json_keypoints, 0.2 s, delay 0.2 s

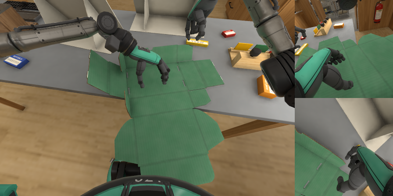R 617 -187 96, -55 -6 -83, 82 14 -56, 36, tips 15 12 112, 15 82 114, 6 44 74, -10 41 66, -21 39 60. L 433 -21 52, -39 -15 -91, -18 98 -8, 67, tips 15 -6 125, 21 -88 126, 4 -88 125, -12 -88 121, -27 -91 109. Base. Head 0 47. Camera 190 0 394, 46 0 -89, 0 -100 0
{"right": {"points": [683.5, -179.1, 196.0, 593.9, -190.5, 112.1, 640.1, -182.9, 80.7], "thumb": [14.6, 11.7, 112.2], "index": [15.2, 82.4, 113.8], "middle": [6.4, 43.7, 74.2], "ring": [-9.8, 40.6, 66.1], "little": [-21.1, 38.7, 59.8]}, "left": {"points": [479.1, -3.6, 161.4, 425.0, 21.4, 48.5, 440.3, -63.9, 55.8], "thumb": [15.2, -5.9, 124.6], "index": [20.8, -87.5, 125.5], "middle": [3.9, -88.3, 125.3], "ring": [-12.3, -88.3, 121.3], "little": [-27.5, -90.7, 108.6]}, "base": [0.0, 0.0, 0.000], "head": [0.001, 0.819]}

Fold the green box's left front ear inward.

{"right": {"points": [683.5, -179.1, 195.7, 593.8, -190.6, 111.9, 640.3, -182.9, 80.3], "thumb": [14.5, 11.6, 112.2], "index": [15.1, 82.5, 113.8], "middle": [6.4, 43.7, 74.3], "ring": [-9.9, 40.7, 65.4], "little": [-21.2, 39.2, 59.4]}, "left": {"points": [476.5, -2.3, 133.9, 422.3, 22.9, 21.0, 437.6, -62.7, 28.3], "thumb": [15.3, -5.6, 124.6], "index": [20.8, -87.7, 125.5], "middle": [3.9, -88.0, 125.2], "ring": [-12.3, -88.2, 121.3], "little": [-27.3, -90.9, 109.1]}, "head": [0.003, 0.818]}
